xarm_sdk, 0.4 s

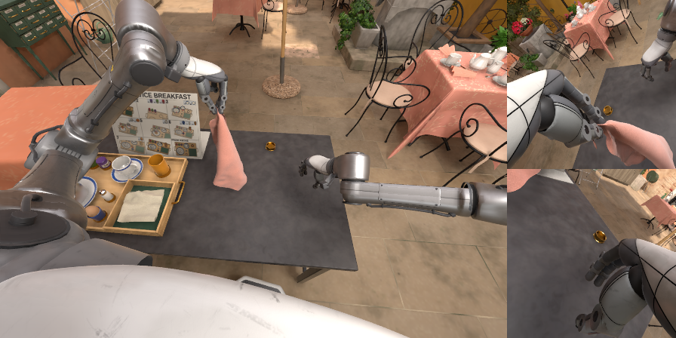R 578 -91 927, 0 -1 -100, 75 66 -1, 52, tips 13 17 134, 26 85 135, 7 85 135, -11 44 71. L 542 232 1228, 0 0 -100, -78 62 0, 0, tips 17 -43 135, 27 -56 136, 6 -53 136, -11 -46 60. Base. Head 14 54. Camera 127 19 1574, 56 14 -82, 25 -97 0
right.set_servo_cartesian([577.8, -91.2, 927.1, -179.6, 0.0, 131.5])
right.set_gripper_position(426)
right.move_thumb(13.0, 16.7, 133.9)
right.move_index(25.5, 84.7, 135.5)
right.move_middle(6.8, 85.0, 135.4)
right.move_ring(-10.9, 43.7, 71.1)
left.set_servo_cartesian([542.3, 232.1, 1228.0, -179.7, -0.1, -128.6])
left.set_gripper_position(0)
left.move_thumb(17.2, -43.2, 135.0)
left.move_index(27.3, -55.7, 135.9)
left.move_middle(5.7, -52.9, 136.1)
left.move_ring(-10.8, -46.4, 60.0)
base.move(0.0, 0.0, 0.0)
head.move(14.4, 54.4)

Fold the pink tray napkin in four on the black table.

right.set_servo_cartesian([576.8, -85.1, 928.5, -181.6, -1.1, 128.8])
right.set_gripper_position(453)
right.move_thumb(13.1, 15.0, 133.9)
right.move_index(25.5, 86.4, 135.5)
right.move_middle(6.8, 86.7, 135.4)
right.move_ring(-10.9, 43.7, 70.5)
left.set_servo_cartesian([549.4, 231.6, 1228.4, -180.1, 0.1, -125.0])
left.move_thumb(20.6, -72.3, 121.8)
left.move_index(21.9, -42.1, 130.3)
left.move_middle(5.1, -39.2, 128.2)
left.move_ring(-10.8, -46.5, 60.1)
base.move(0.0, -0.2, 0.0)
